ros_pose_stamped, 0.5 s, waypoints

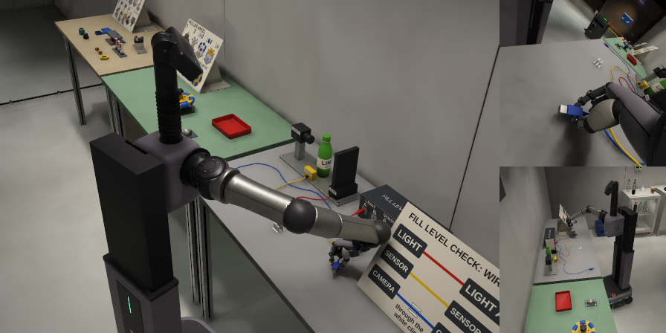R 323 -441 31, -21 3 -98, 15 99 0, 3, tips 10 27 104, 19 49 105, 6 37 56, -9 34 50. Base. Camera -745 -1107 1176, 60 59 -54, 70 -71 1
pose: {position: {x: 0.3234, y: -0.4414, z: 0.0309}, orientation: {x: -0.075, y: -0.992, z: -0.009, w: 0.105}}
gripper: {position: 0.0034}
thumb: {thumb_x: 0.0096, thumb_y: 0.0271, thumb_z: 0.1039}
index: {index_x: 0.0189, index_y: 0.0493, index_z: 0.1054}
middle: {middle_x: 0.0056, middle_y: 0.0370, middle_z: 0.0564}
ring: {ring_x: -0.0086, ring_y: 0.0338, ring_z: 0.0503}
base: {forward: 0.0000, left: 0.0000, turn_left: 0.000}

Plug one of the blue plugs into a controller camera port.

pose: {position: {x: 0.3274, y: -0.4114, z: 0.0532}, orientation: {x: 0.184, y: -0.977, z: 0.019, w: 0.103}}
gripper: {position: 0.0000}
thumb: {thumb_x: 0.0162, thumb_y: 0.0351, thumb_z: 0.1020}
index: {index_x: 0.0145, index_y: 0.0413, index_z: 0.1024}
middle: {middle_x: 0.0056, middle_y: 0.0380, middle_z: 0.0528}
ring: {ring_x: -0.0086, ring_y: 0.0351, ring_z: 0.0477}
